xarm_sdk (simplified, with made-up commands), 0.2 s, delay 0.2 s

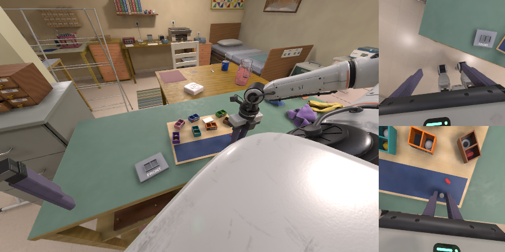R 217 -504 23, 0 0 -100, -48 -87 0, 28. L 350 106 225, 0 0 -100, 0 -100 0, 128. Base. Head -48 43. Camera 125 -62 497, 48 -54 -68, -75 -66 0
right.set_servo_cartesian([217.0, -504.4, 23.0, -179.8, 0.2, -29.0])
right.set_gripper_position(184)
left.set_servo_cartesian([349.9, 106.0, 225.0, 180.0, 0.0, 0.0])
left.set_gripper_position(850)
base.move(0.0, 0.0, 0.0)
head.move(-48.3, 43.2)

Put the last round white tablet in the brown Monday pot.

right.set_servo_cartesian([219.4, -506.4, 26.5, -179.8, 0.1, -29.2])
right.set_gripper_position(72)
left.set_servo_cartesian([350.1, 106.1, 224.7, 180.0, 0.0, 0.0])
base.move(-0.1, 0.0, 0.0)
